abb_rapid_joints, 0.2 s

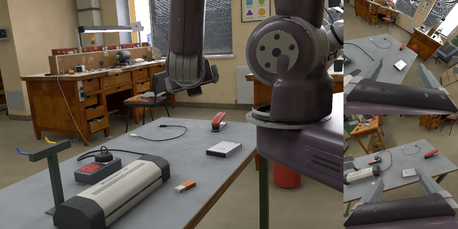R joints -1 -18 35 146 -33 -45 -169, 374 -93 1126, 76 41 -50, 47 -88 0, 94. L joints 32 -5 50 128 -65 -70 -161, 403 179 1107, 82 -49 -30, -45 -87 21, 94. Torso joints 769. Base. Camera -340 560 1220, 90 -38 -22, -40 -91 -7
T_ROB_R: MoveAbsJ [-1.4,-17.8,35.1,145.5,-33.4,-45.3,-169.3], vmax, fine, tool0;
T_ROB_R: g_MoveTo 94.0;
T_ROB_L: MoveAbsJ [31.6,-5.1,50.2,128.0,-64.7,-69.6,-160.9], vmax, fine, tool0;
T_ROB_L: g_MoveTo 94.0;
Set_torso [769.3];
Set_base [0.0,0.0,0.0];

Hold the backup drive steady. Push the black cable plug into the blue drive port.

T_ROB_R: MoveAbsJ [-1.4,-17.8,35.1,145.5,-33.5,-45.3,-169.2], vmax, fine, tool0;
Set_base [39.0,-44.7,4.9];
